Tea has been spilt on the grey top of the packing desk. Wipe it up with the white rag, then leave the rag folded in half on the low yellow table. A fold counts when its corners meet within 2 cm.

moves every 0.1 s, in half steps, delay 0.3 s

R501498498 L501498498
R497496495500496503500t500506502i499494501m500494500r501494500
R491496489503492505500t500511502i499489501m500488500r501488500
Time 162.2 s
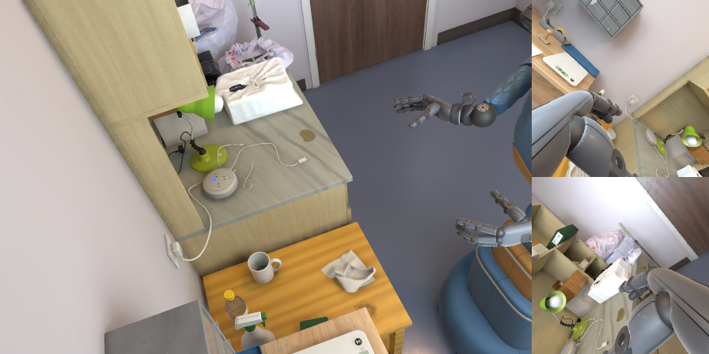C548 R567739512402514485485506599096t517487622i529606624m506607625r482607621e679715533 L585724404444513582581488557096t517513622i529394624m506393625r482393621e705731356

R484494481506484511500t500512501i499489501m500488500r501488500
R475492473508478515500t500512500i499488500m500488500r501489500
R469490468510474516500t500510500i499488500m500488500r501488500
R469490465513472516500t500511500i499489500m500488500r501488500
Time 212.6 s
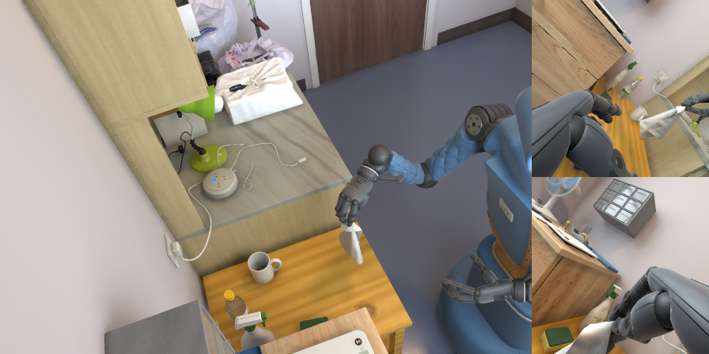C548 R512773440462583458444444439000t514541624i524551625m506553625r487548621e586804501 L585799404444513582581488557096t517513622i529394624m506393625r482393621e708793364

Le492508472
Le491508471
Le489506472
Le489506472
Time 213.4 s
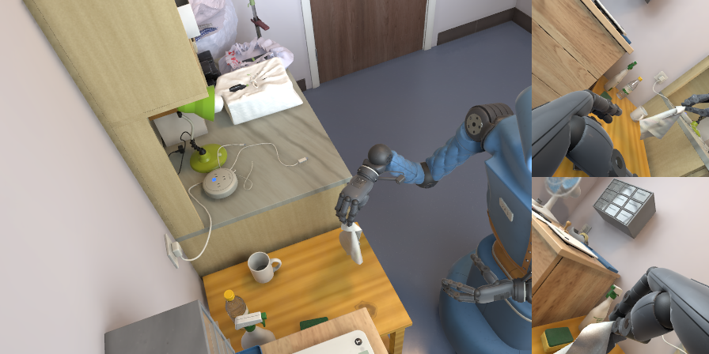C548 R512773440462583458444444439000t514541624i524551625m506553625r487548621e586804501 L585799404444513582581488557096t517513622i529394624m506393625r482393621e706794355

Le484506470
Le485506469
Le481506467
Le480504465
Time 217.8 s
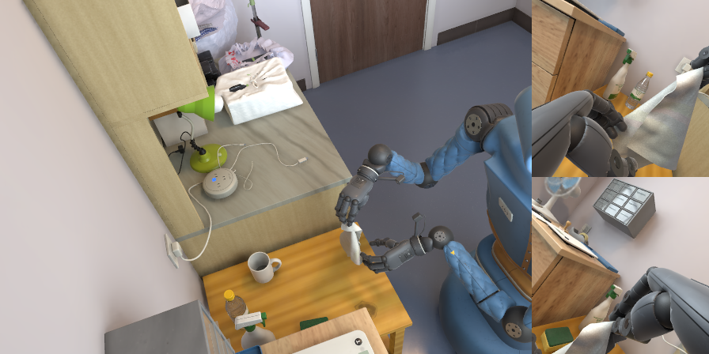C548 R512773441462583458444444439000t514541624i524551625m506553625r487548621e586804501 L524808434427543553559500580037t517480623i526426624m506426625r485426621e612802363

L477496496e474482496
L484496497e481486497
Le490494499
L501498498
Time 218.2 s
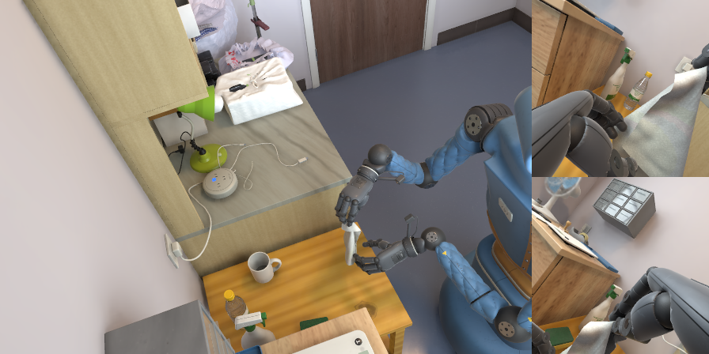C548 R512773441462583458444444439000t514541624i524551625m506553625r487548621e586804501 L518808434427543553559500580037t517480623i526426624m506426625r485426621e607798362

hold
hold
hold
hold
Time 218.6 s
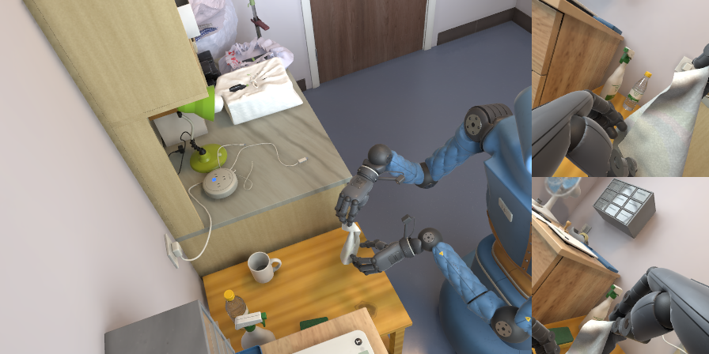C548 R512773441462583458444444439000t514541624i524551625m506553625r487548621e586804501 L517808433427543554559500580037t517480623i526426624m506426625r485426621e606798362

L504494498
hold
hold
hold
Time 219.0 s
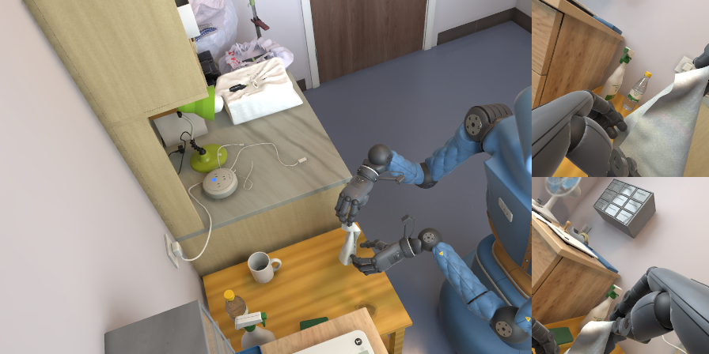C548 R512773441462583458444444439000t514541624i524551625m506553625r487548621e586804501 L517808433427543553559500580037t517480623i526426624m506426625r485426621e606798362

hold
hold
hold
hold
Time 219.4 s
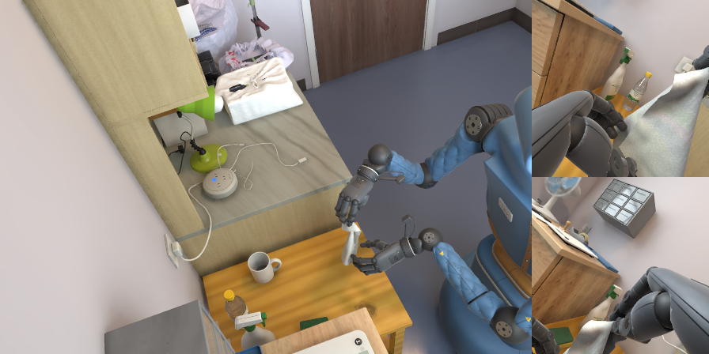C548 R512773441462583458444444439000t514541624i524551625m506553625r487548621e586804501 L518808433427543553559500580037t517480623i526426624m506426625r485426621e606798362

hold
hold
hold
hold
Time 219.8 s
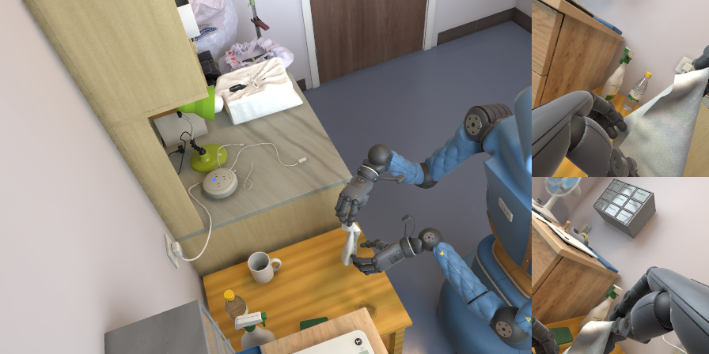C548 R512773441462583458444444439000t514541624i524551625m506553625r487548621e586804501 L518808433427543553559500580037t517480623i526426624m506426625r485426621e606798362

hold
L502498486e492492482
L502498473500502500500e492492467
L502498467500504500500
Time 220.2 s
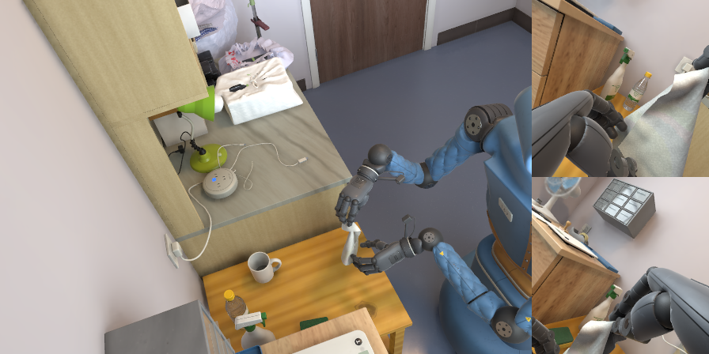C548 R512773441462583458444444439000t514541624i524551625m506553625r487548621e586804501 L518808433427543553559500580037t517480623i526426624m506426625r485426621e606798362

L502498470500504500500
L502498470500504500500
L501500472498508499500
L498500477498514499500
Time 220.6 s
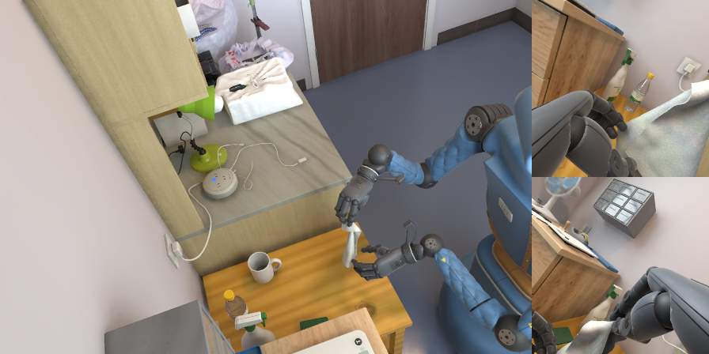C548 R512773441462583458444444439000t514541624i524551625m506553625r487548621e586804501 L518808427429543555561500579037t517480623i526426624m506426625r485426621e605797355

L496498486500522500500
L495498496498528499500e488476453
L493498502498532499500
L493498505498534499500
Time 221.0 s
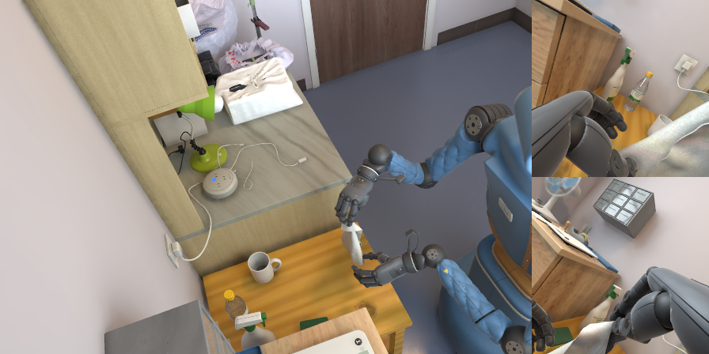C548 R512773441462583458444444439000t514541624i524551625m506553625r487548621e586804501 L517809423435544562569500572037t517480623i526426624m506426625r485426621e606796346

L496500507498534499500
L494498510498534499500
L494498510498532499500e472460474
L496498507498524499500e474464481
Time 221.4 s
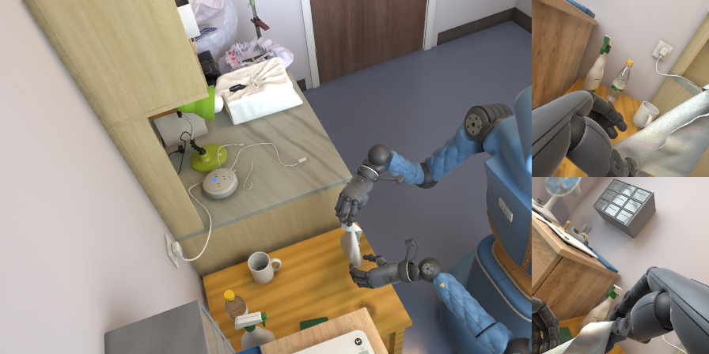C548 R512773441462583458444444439000t514541624i524551625m506553625r487548621e586804501 L516809425454546576585500552037t517480623i526426624m506426625r485426621e603790337

L499498504500516500500
L500498503500508500500
hold
hold
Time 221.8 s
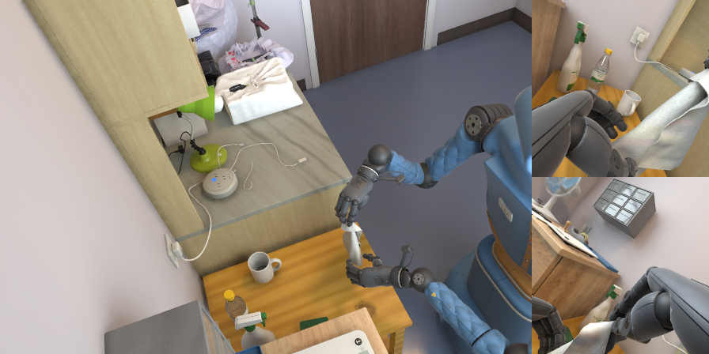C548 R512773440462583458444444439000t514541624i524551625m506553625r487548621e586804501 L516809427469547583594500535037t517480623i526426624m506426625r485426621e598783333

hold
L503496500
hold
hold
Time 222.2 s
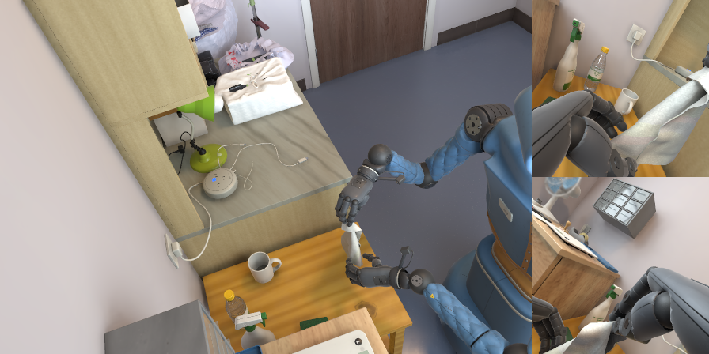C548 R512773440462583458444444439000t514541624i524551625m506553625r487548621e586804501 L515809427470547583594500534037t517480623i526426624m506426625r485426621e598782333

hold
hold
hold
hold
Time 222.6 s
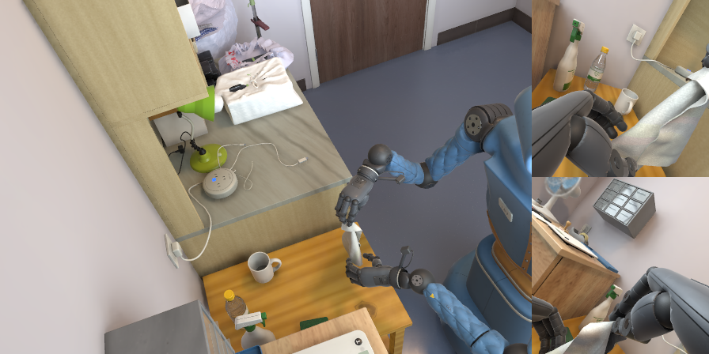C548 R512773440462583458444444439000t514541624i524551625m506553625r487548621e586804501 L515809427470547583594500534037t517480623i526426624m506426625r485426621e598782333

hold
hold
hold
hold
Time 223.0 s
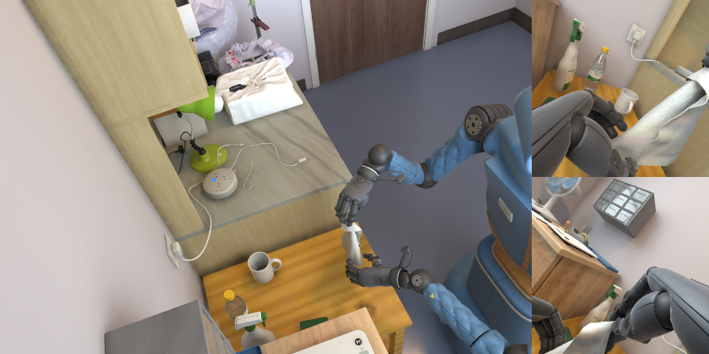C548 R512773441462583458444444439000t514541624i524551625m506553625r487548621e586804501 L515809427470547583594500534037t517480623i526426624m506426625r485426621e598782333

hold
hold
hold
Lt500498500i500502500m500503500r500503500
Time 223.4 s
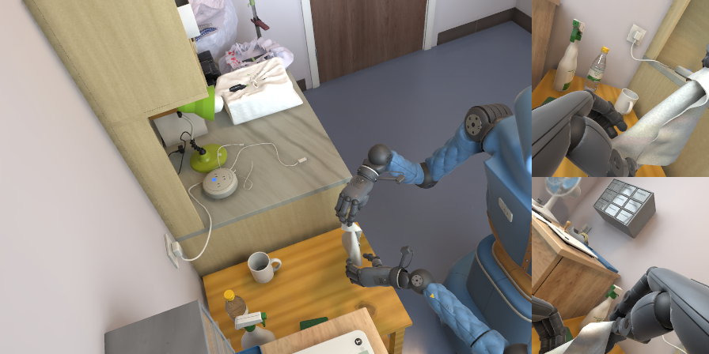C548 R512773441462583458444444439000t514541624i524551625m506553625r487548621e586804501 L515809427470547583594500534037t517480623i526426624m506426625r485426621e598782333

Lt500496500i500504500m500505500r500505500
Lm500505500r500505500
Lt500496500i500504500m500505500r500505500
Lt500497500i500504500m500505500r500505500
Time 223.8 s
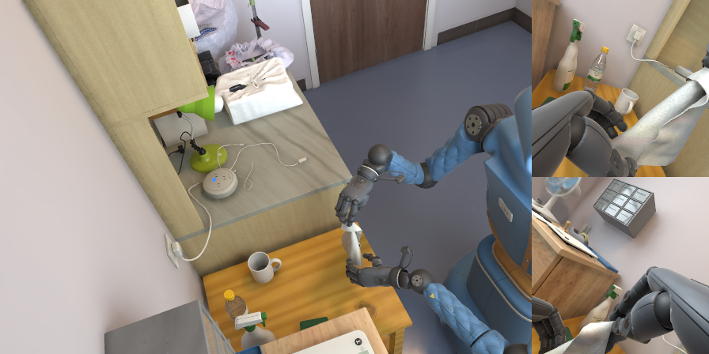C548 R512773441462583458444444439000t514541624i524551625m506553625r487548621e586804501 L515809427470547583594500534034t517479623i526428624m506428625r485428621e598782333

Lt500497500i500504500m500505500r500505500
Lt500497500i500504500m500505500r500505500
Lt500497500i500504500m500505500r500505500
Lt500497500i500504500m500505500r500505500
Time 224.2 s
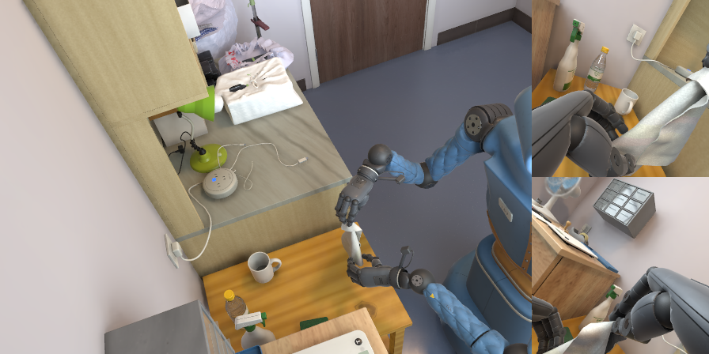C548 R512773441462583458444444439000t514541624i524551625m506553625r487548621e586804501 L515809427470547583594500534024t517475623i525433624m506434625r486434621e598782333

Lt500496500i500504500m500505500r500505500
Lt500496500i500504500m500505500r500505500
Lt500496500i500504500m500505500r500506500
Lt500496500i500504500m500506500r500506500
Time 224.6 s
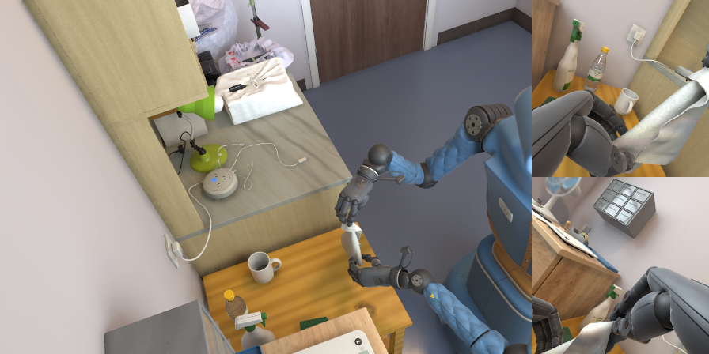C548 R512773441462583458444444439000t514541624i524551625m506553625r487548621e586804501 L515809427470547583594500534016t517471623i525437624m506440625r486440621e598782333

Lt500496500i500504500m500506500r501506500
Lt500496500i500505500m500506499r501506500
Lt500496500i500505500m500506499r500505500
Lt500496500i500505500m500504500
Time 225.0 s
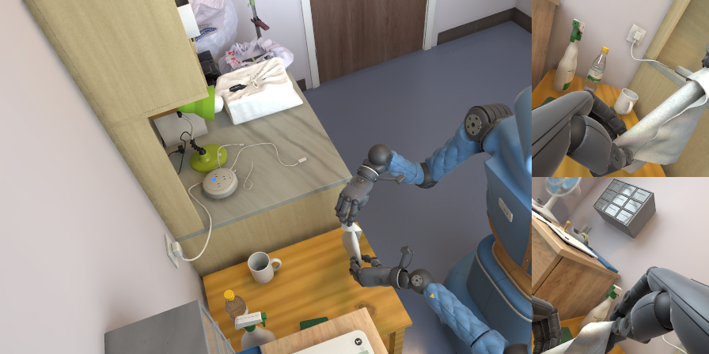C548 R512773441462583458444444439000t514541624i524551625m506553625r487548621e586804501 L515809427470547583594500534005t517466623i524442625m506447625r487447621e598782333

Lt500496500i500505500
Lt500494500i500505500
Li500506499
Lt500496499i500503499
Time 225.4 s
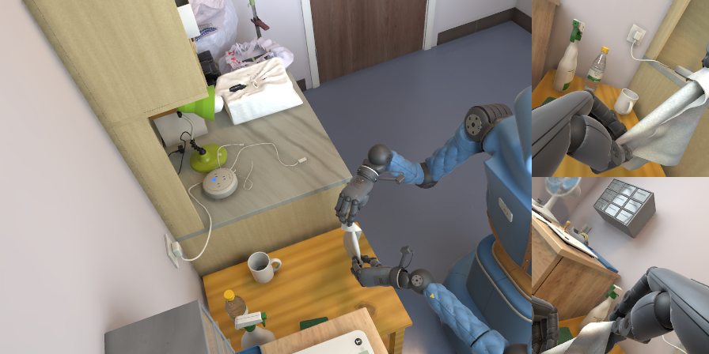C548 R512773441462583458444444439000t514541624i524551625m506553625r487548621e586804501 L515809427470547583594500534000t517464624i524447625m506451625r487452621e598782333

Lt501488496i499507497m500505497
Lt501481493i499511496m500507496
Lt502476491i499514495m500508496
hold
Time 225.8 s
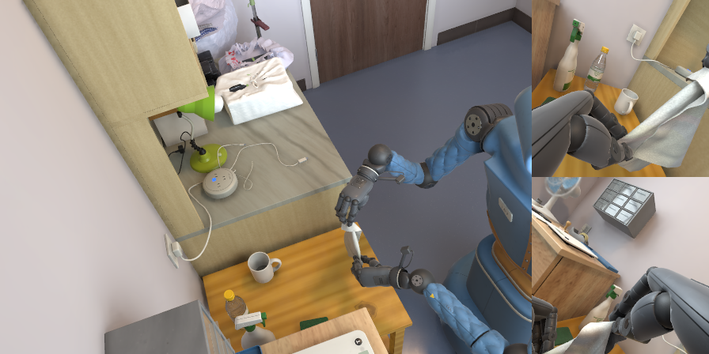C548 R512773441462583458444444439000t514541624i524551625m506553625r487548621e586804501 L515809427470547583594500534000t517464625i524448625m506451626r487452621e598782333

Li499514494
hold
hold
hold
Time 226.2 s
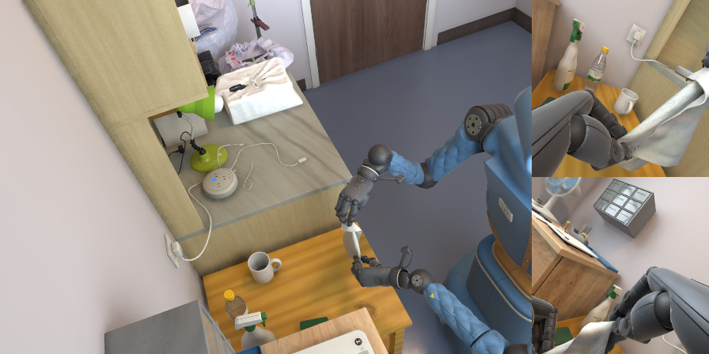C548 R512773441462583458444444439000t514541624i524551625m506553625r487548621e586804501 L515809427470547583594500534000t517463624i524448625m506451626r487452621e598782333

hold
R504506501501500498500 L500498487493504499500
R507516504503502500500 L501498472487508497500
R509526505503506500500 L497494458481510494500
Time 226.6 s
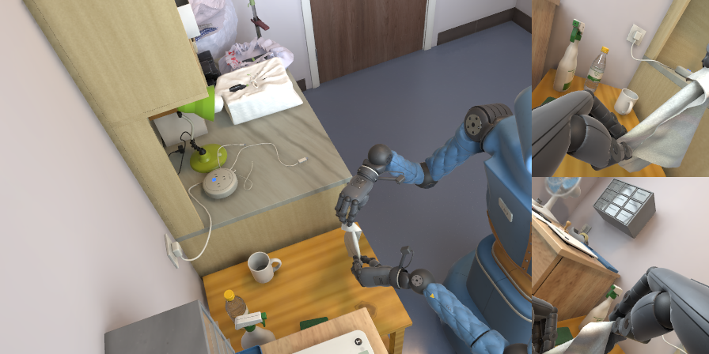C548 R512773441462583458444444439000t514541624i524551625m506553625r487548621e586804501 L515809427470547583594500534000t517463624i524448625m506451626r487452621e598782333

R510532506503506497500 L496486449477512493500
R511532509503506497500 L495474448477512493500e470408458
R511532509504506498500 L492466451477512493500
R512532508504508498500 L490456460475512495500
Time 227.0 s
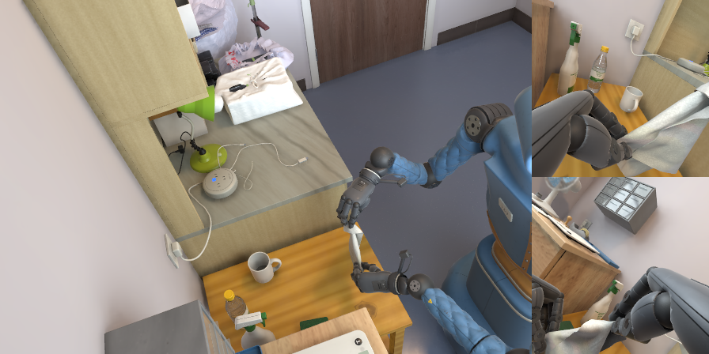C548 R513779442462584461441446440000t514541624i524551625m506553625r487548621e591806502 L515809418478559578596501527000t517463624i524448625m506451626r487452621e594771325

R512532508503508497500 L494448471475514495500
R511534509503506497500 L494446482475514495500
R509534508503506497500 L495448493474512496500e474400518
R509528505501506498500 L497460503479510497500
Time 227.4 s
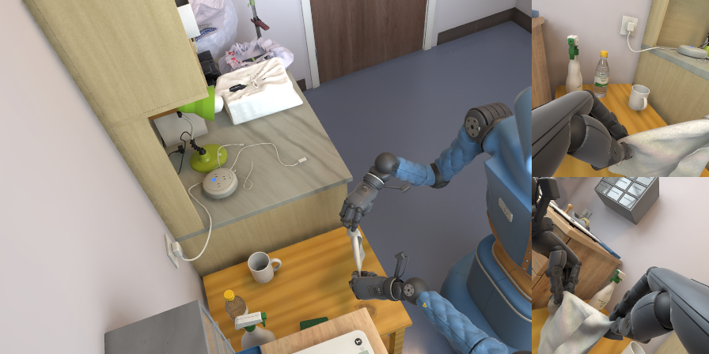C548 R515787444462586465437448442000t514541624i524551625m506553625r487548621e598808502 L513801409487573567598500518000t517463624i524448625m506451626r487452621e588749319

R507518504501504498500 L500474506486508498500
R506510502501502498500 L502490501
hold
L503496500500500500500
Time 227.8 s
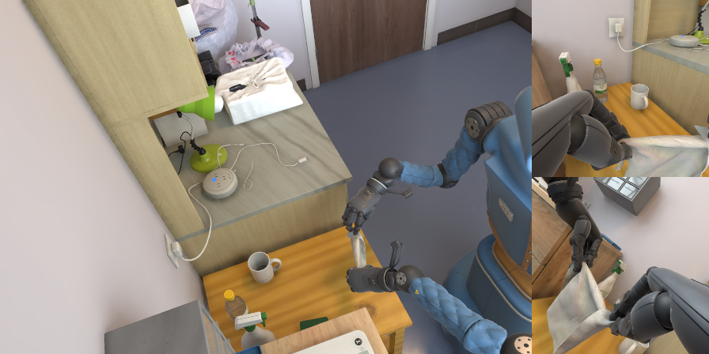C548 R517793445462587468434450444000t514541624i524551625m506553625r487548621e605810503 L512793408494583556599500510000t517463624i524448625m506451626r487452621e584733322

hold
hold
R500496500
hold
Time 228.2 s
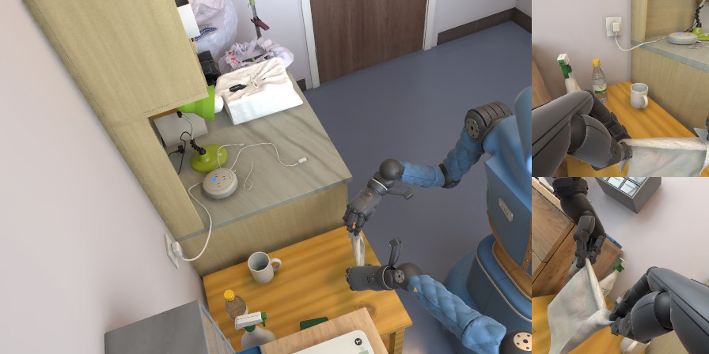C548 R517794445462587468433450444000t514541624i524551625m506553625r487548621e605810503 L512793408494583555600500510000t517463624i524448625m506451626r487452621e584732323

hold
hold
hold
hold
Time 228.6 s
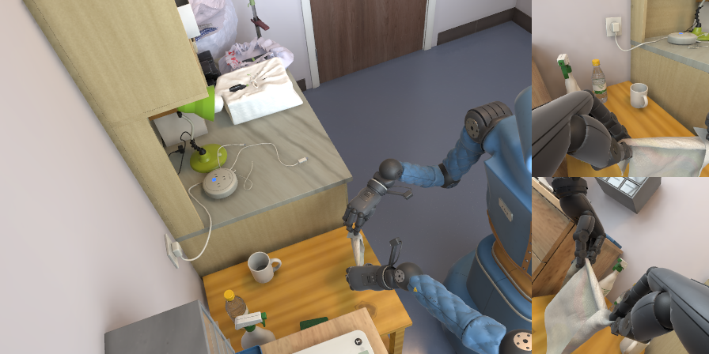C548 R517794445462587468433450444000t514541624i524551625m506553625r487548621e605810503 L512793408494583555600500510000t517463624i524448625m506451626r487452621e584732323

hold
hold
hold
hold
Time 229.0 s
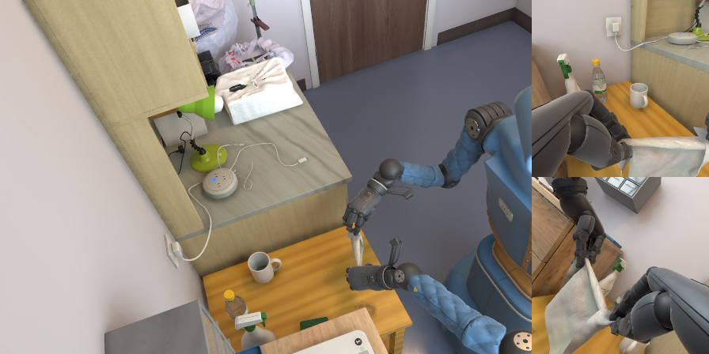C548 R517794445462587468433450444000t514541624i524551625m506553625r487548621e605810503 L512793408494583556600500510000t517463624i524448625m506451626r487452621e584732323

hold
hold
hold
hold
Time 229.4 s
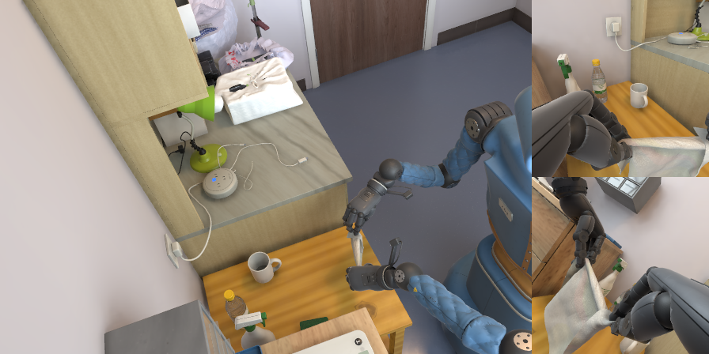C548 R517794445462587468433450444000t514541624i524551625m506553625r487548621e605810503 L512793408494583556600500510000t517463624i524448625m506451626r487452621e584732323

hold
hold
hold
hold
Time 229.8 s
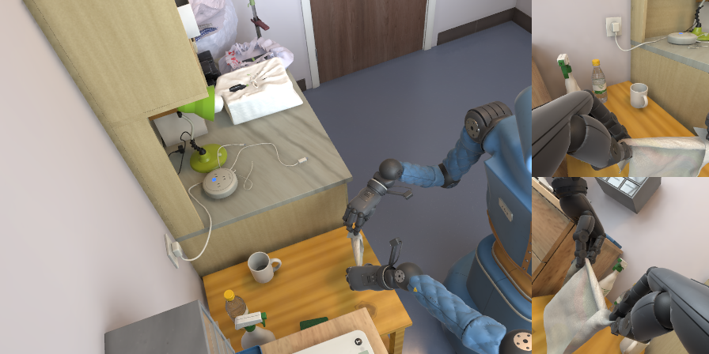C548 R517794445462587468433450444000t514541624i524551625m506553625r487548621e605810503 L512793408494583556600500510000t517463624i524448625m506451626r487452621e584732323

hold
hold
hold
hold
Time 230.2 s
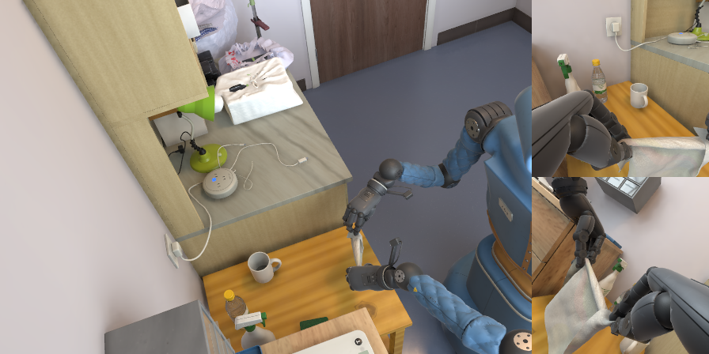C548 R517794445462587468433450444000t514541624i524551625m506553625r487548621e605810503 L512793408494583556600500510000t517463624i524448625m506451626r487452621e584732323

hold
hold
hold
hold
